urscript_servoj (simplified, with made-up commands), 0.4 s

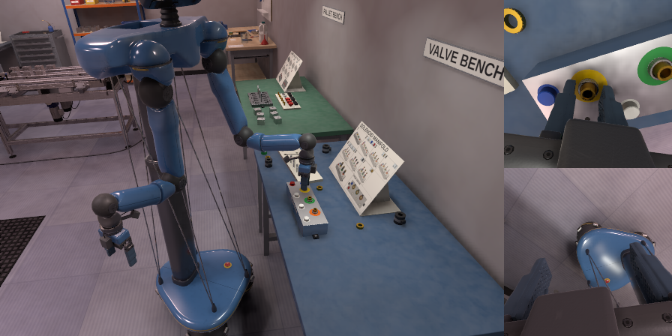R joints 97 -7 120 0 -113 0, 43 -514 114, 0 0 -100, -99 12 0, 94. L joints -7 15 89 0 -104 7, 524 162 86, 0 0 -100, 0 -100 0, 30. Torso joints 806. Base. Camera 798 -1105 959, -33 79 -52, 93 37 -3
right: servoj([1.6914, -0.1181, 2.0954, -0.0030, -1.9783, -0.0023])
right: rq_move(0)
left: servoj([-0.1200, 0.2631, 1.5497, -0.0005, -1.8119, 0.1223])
left: rq_move(175)
set_torso([0.806])
set_base([0.000, 0.000, 0.0000])

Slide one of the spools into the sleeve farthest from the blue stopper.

right: servoj([1.6927, -0.1190, 2.0968, -0.0025, -1.9785, -0.0035])
left: servoj([-0.0596, 0.2357, 1.7061, -0.0001, -1.9409, 0.0621])
set_base([0.000, 0.000, -0.0003])
